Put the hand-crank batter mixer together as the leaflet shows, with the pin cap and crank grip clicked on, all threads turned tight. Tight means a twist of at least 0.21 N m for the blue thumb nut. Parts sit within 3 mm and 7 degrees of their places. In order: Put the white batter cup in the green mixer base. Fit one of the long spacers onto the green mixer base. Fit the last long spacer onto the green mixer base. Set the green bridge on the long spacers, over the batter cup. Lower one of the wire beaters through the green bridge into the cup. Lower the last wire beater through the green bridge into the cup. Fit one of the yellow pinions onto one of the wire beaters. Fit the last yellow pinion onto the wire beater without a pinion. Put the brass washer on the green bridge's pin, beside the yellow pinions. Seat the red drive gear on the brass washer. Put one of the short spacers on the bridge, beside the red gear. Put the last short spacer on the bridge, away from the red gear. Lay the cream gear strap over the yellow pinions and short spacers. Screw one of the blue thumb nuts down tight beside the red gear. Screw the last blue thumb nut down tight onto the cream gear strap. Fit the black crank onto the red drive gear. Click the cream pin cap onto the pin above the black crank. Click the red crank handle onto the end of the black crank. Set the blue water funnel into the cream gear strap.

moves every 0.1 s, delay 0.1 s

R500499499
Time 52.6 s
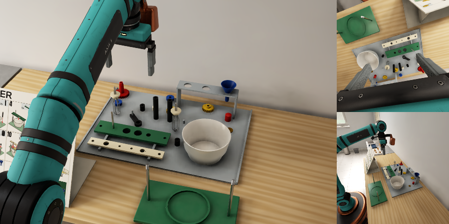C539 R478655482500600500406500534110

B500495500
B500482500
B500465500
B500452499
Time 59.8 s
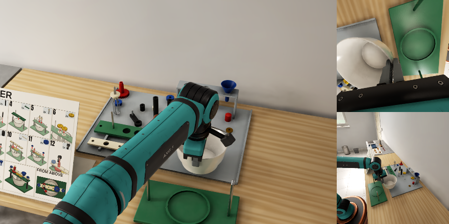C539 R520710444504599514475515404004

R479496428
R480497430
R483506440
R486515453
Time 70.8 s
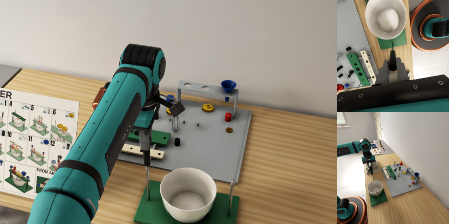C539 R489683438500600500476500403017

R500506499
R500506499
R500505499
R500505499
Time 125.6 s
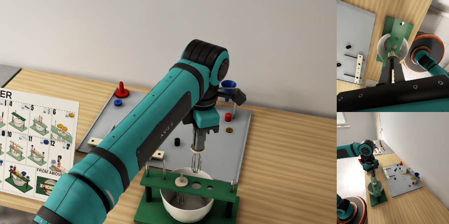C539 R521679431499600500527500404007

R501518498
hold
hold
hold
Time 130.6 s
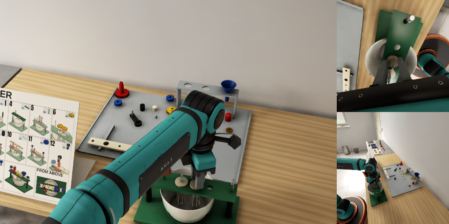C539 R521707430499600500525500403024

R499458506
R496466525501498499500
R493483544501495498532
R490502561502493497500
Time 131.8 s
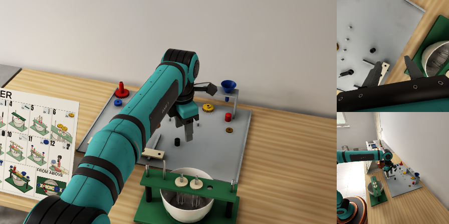C539 R514707481508600505541501409056

R488518569502493496500
R488518569502493496500
R488517569503493496500
R488517568503493497500
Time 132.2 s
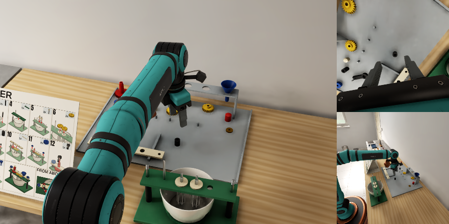C539 R510713504512599507548500412056

R488517568503493497500
R489517568502492497500
R489518567502493496500
R492524557502494497500
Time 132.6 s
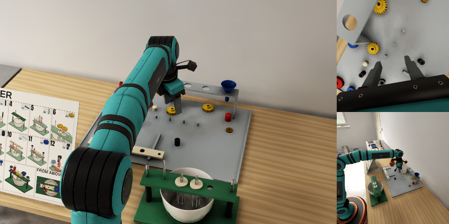C539 R507718523515598510554500416056

R496529543502496498500
R500529526
R502524512
R503515504
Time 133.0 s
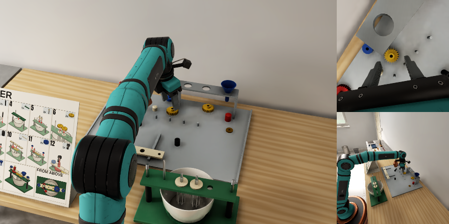C539 R506728538516598512558500419056

hold
hold
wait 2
R501504500
R501510501
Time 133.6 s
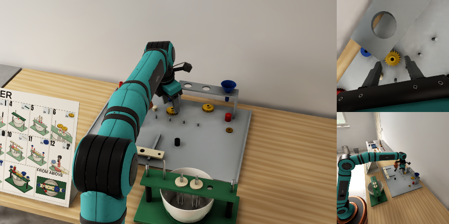C539 R506730538516598512558500419056

R502514501500499499500
R502514501
R501508500
R501504500
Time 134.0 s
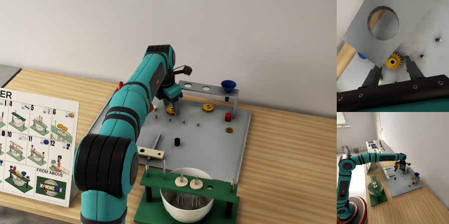C539 R507734539517598512559500419056

hold
R500499499
R500499499500500500478
hold
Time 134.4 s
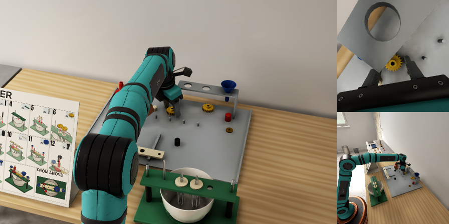C539 R507736539517598512559500419056

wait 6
R501498499
hold
hold
R500490499
R500480499
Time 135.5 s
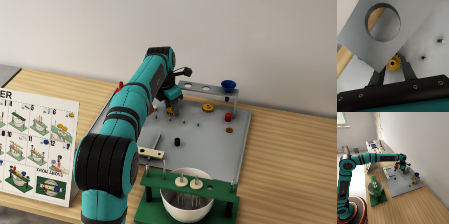C539 R507736539517598512559500419037

R500463499
R500448499
R500436498
R500428497
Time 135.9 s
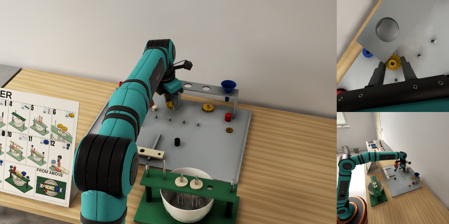C539 R507724539517598512559500419037

R501426491
R501428482
R502437466500501500500
R503449450500503500500
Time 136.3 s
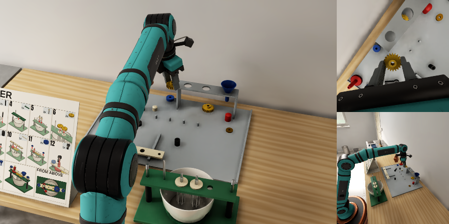C539 R507704537517598512559500419037

R504466436500504500500
R504481428500504500500
R504492425500504500500
R504497423500504500500
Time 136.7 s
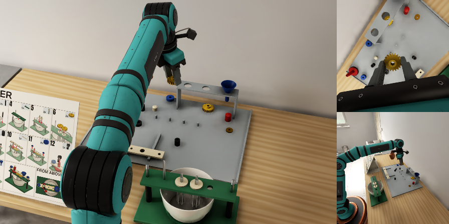C539 R508691516517598512556500417037

R504499423500504500500
R503499423500504500500
R503499423499504500500
R503499423499504500500
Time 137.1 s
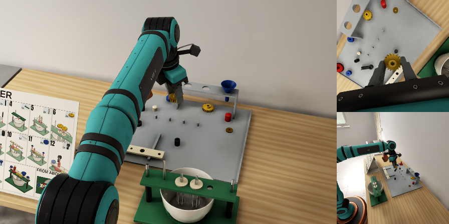C539 R509690495518598512553500415037

R503499423499504500500
R504499423
R503499423500503500500
R504499423500504500500
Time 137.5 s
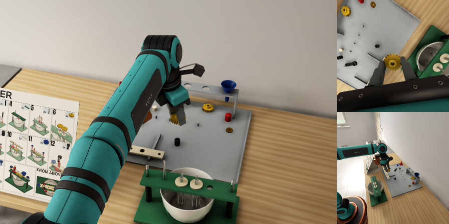C539 R510691470518598511549500413037

R503499423500504500500
R503501425499504500500
R502509435499503500500
R502518448499503500500
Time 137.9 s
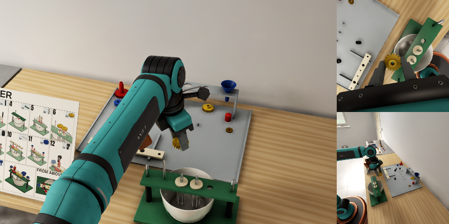C539 R511691446519598510546501411037

R501523468
R501523484
R500516494
hold
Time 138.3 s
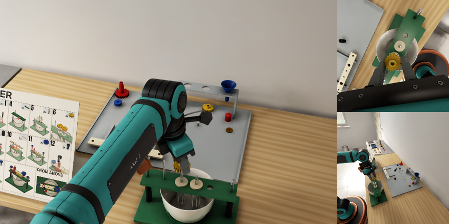C539 R511697433519598509544500410037

hold
hold
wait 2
R499501500
R499504500
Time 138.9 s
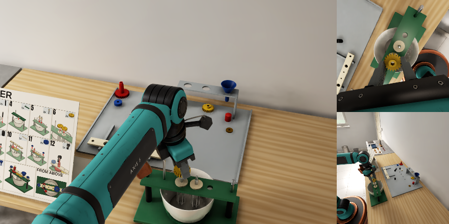C539 R511699432519598509543500410037

R499506500
R500507499
R500506499
R500506499
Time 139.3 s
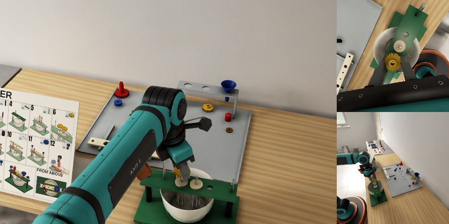C539 R511701433519598509543500410037

R499506499
R499507499
R500507499
R500507499
